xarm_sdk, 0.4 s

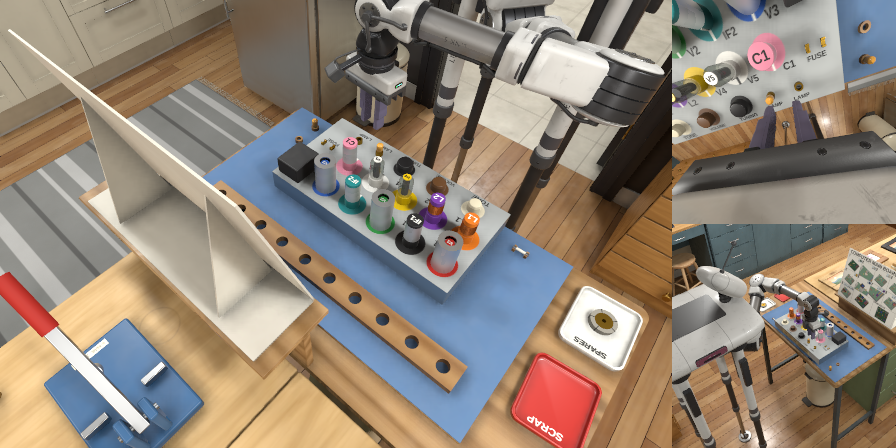R 564 -98 1003, 0 1 -100, -13 -99 -1, 25. Base. Camera 1123 299 1572, -45 -39 -80, -66 75 0
arm.set_servo_cartesian([564.0, -97.9, 1002.6, -179.7, 0.1, -7.4])
arm.set_gripper_position(189)
base.move(0.0, 0.0, 0.0)

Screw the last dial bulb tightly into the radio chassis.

arm.set_servo_cartesian([562.2, -137.8, 1002.6, -179.7, -0.2, 37.0])
base.move(-0.1, -0.2, 0.0)
